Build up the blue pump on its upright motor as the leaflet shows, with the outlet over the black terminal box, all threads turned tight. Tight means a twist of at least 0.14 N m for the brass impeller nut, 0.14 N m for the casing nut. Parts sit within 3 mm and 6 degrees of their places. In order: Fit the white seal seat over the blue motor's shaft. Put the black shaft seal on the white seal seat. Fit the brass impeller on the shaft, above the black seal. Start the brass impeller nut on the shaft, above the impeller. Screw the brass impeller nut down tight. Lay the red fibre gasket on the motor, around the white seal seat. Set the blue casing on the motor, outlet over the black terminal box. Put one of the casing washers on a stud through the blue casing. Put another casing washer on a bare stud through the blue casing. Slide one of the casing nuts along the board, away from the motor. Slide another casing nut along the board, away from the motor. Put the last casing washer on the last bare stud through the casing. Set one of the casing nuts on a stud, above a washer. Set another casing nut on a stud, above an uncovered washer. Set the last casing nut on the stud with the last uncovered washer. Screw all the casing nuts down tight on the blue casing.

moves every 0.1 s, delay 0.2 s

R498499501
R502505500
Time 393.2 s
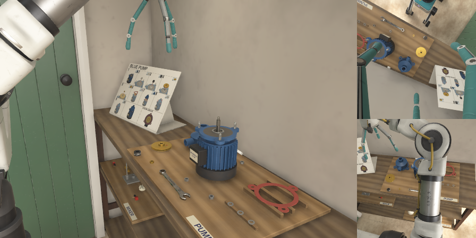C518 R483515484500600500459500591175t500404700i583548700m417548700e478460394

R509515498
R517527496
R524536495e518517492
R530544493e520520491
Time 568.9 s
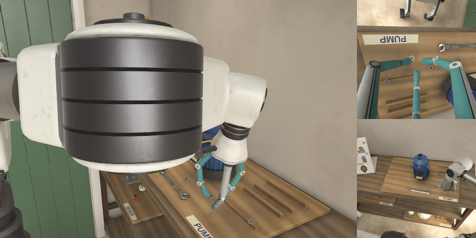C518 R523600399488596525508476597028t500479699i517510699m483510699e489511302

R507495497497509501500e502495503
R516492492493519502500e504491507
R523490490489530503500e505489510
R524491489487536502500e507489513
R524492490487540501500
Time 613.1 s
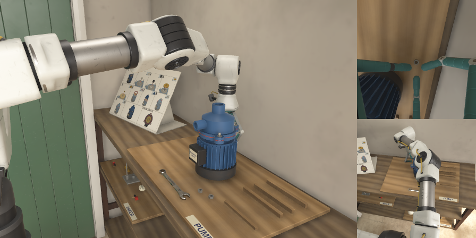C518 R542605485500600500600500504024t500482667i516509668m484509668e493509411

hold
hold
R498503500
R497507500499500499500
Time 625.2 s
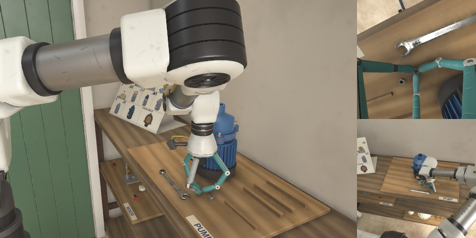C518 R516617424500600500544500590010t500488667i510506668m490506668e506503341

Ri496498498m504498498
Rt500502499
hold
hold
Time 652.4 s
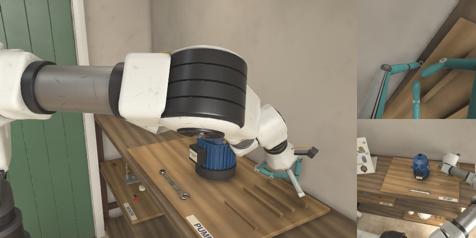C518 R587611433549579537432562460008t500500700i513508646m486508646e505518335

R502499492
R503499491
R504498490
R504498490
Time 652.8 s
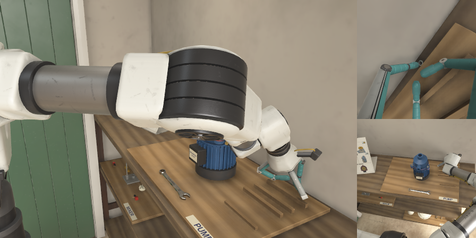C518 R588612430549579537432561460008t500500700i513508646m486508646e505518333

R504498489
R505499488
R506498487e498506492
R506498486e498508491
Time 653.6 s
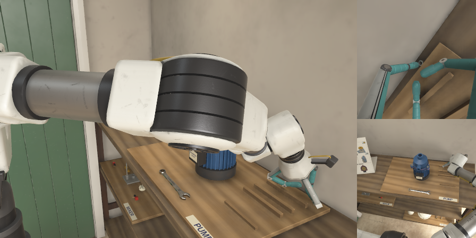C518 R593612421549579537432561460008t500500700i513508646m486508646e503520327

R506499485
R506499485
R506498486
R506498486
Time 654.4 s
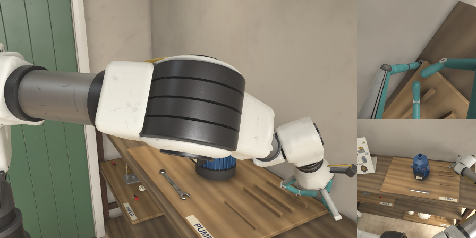C518 R599612410549579537432562460008t500500700i513508646m486508646e502519323

R503498491
R502499492
R502498493
R502499494
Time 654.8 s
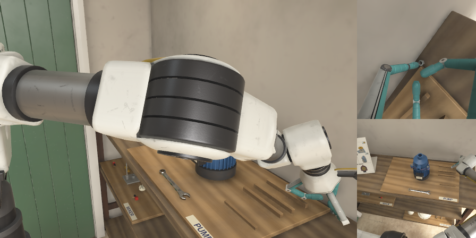C518 R601612406549579537432561460008t500500700i513508646m486508646e501519322

R502498494
R501499495
hold
hold
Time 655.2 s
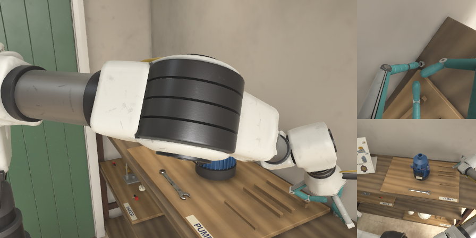C518 R602612404549579537432561460008t500500700i513508646m486508646e501519321

hold
R497498499
R497498497
R497498495
R496499494
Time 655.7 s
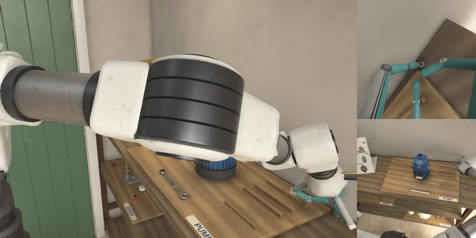C518 R602612403549579537432561460008t500500700i513508646m486508646e501519321

R496499493
R496498492
R497498493
R497498495
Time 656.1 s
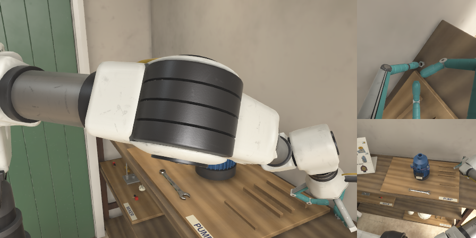C518 R601612401549579537432561460008t500500700i513508646m486508646e500519319

hold
hold
R498499500
hold
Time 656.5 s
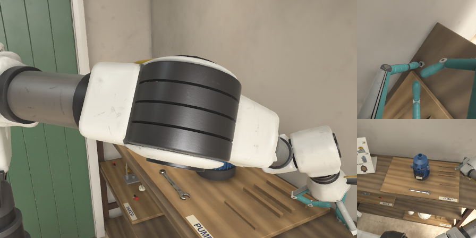C518 R601612398549579537432562460008t500500700i513508646m486508646e499519317

hold
R497498498
R497498497
R497498494
R497498493
R497498493
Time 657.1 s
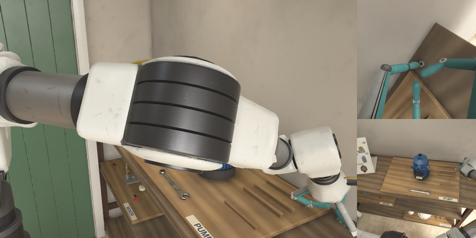C518 R601612398549579537432561460008t500500700i513508646m486508646e499519316

R496498493
R496499494
R497499495
hold
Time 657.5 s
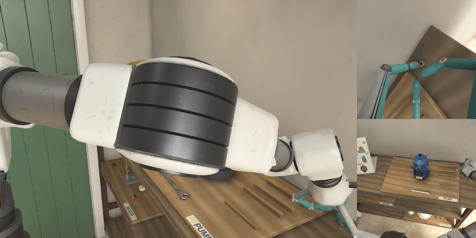C518 R600611395549579537432561460008t500500700i513508646m486508646e497519314

R498498499
hold
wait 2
R500499500
R501499500
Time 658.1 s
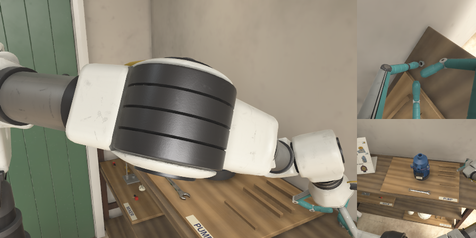C518 R600611393549579537432561460008t500500700i513508646m486508646e497519313

R500499498
R498498496
R497498494
R496498494
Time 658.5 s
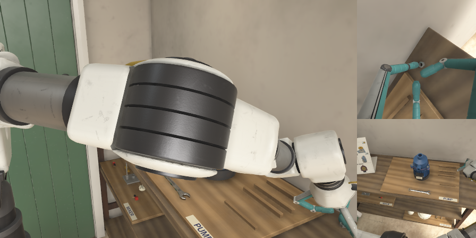C518 R600612393549579537432561460008t500500700i513508646m486508646e497519313

R495499494
R495499495
R496498495
R496498496
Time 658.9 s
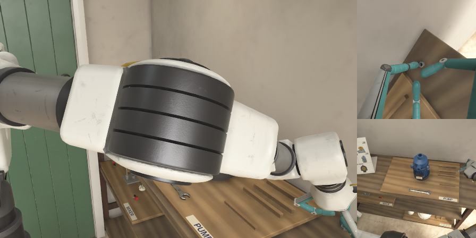C518 R599612391549579537432561460008t500500700i513508646m486508646e496519311

hold
hold
hold
R500499502
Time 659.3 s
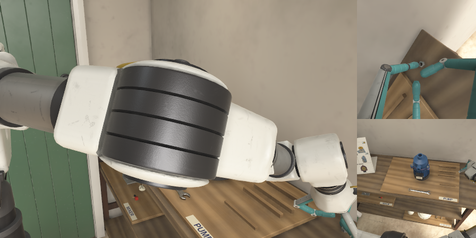C518 R599611389549579537432562460008t500500700i513508646m486508646e495519310

R502499502
R504498501
R505498499e504497507
R503498496
R501498495
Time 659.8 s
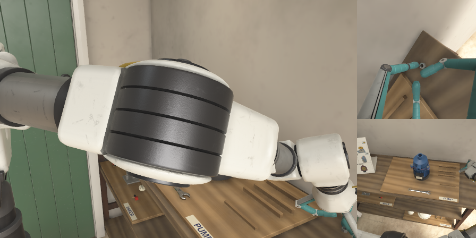C518 R600612389549579537432561460008t500500700i513508646m486508646e496519311

R497498495
R494498495
R491499496
R490499496
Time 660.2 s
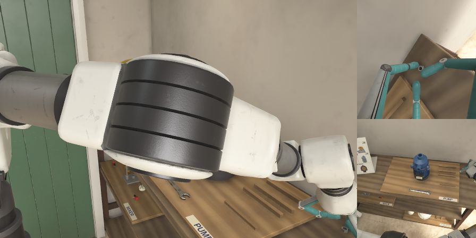C518 R601611387549579537432561460008t500500700i513508646m486508646e496518311

R490498497
R491498497
R493498498e496506494
R494499499e497509495
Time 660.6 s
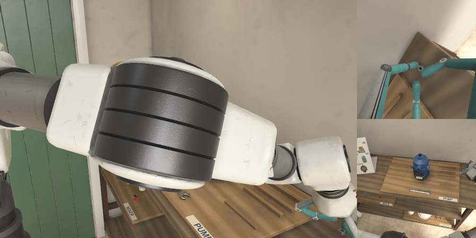C518 R598612386549579537432561460008t500500700i513508646m486508646e494518308

hold
R497499500
hold
hold
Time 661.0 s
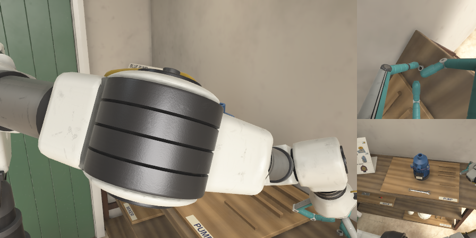C518 R597612385549579537432561460008t500500700i513508646m486508646e492520306

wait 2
R498499499
R497499497
R495498497
R492498497
R491498498
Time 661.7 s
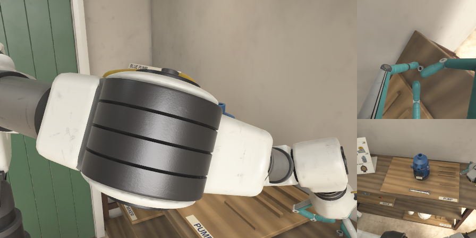C518 R596612384549579537432561460008t500500700i513508646m486508646e492521305

R490499498
R491499498
R492499498
hold
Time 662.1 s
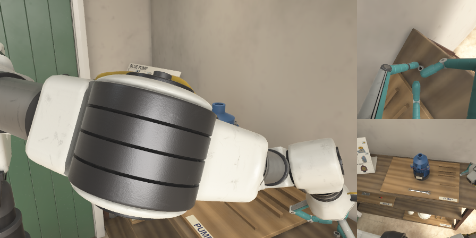C518 R594612383549579537432562460008t500500700i513508646m486508646e491521303

hold
hold
R499492501
R501485502500501501500
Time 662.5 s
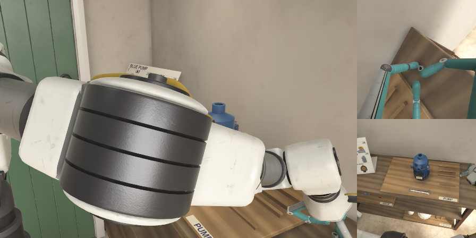C518 R593612383549579537432562460008t500500700i513508646m486508646e490521301

R501479502500505505500
R500479502500509510500
R499482502500514515500
R500486502500518518500
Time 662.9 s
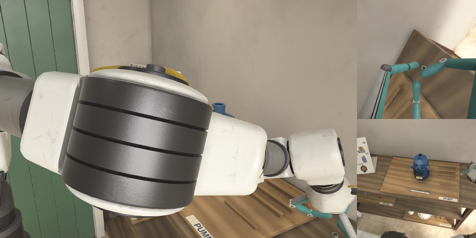C518 R593607383548580536429559462008t500500700i513508646m486508646e490519302

R500489502500520519500
R500490502499521519500
R499490502498521518500e517488533
R499490502497521517500e517487536
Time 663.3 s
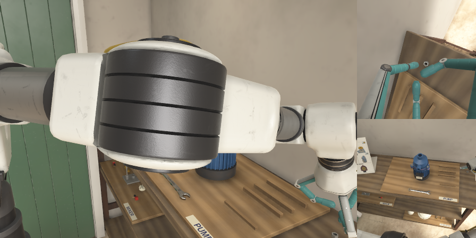C518 R593603383536589527411542481008t500500700i513508646m486508646e494515308

R499490502496521517500
R499491501495522516500
R499491501494523516500
R499491501493523515500
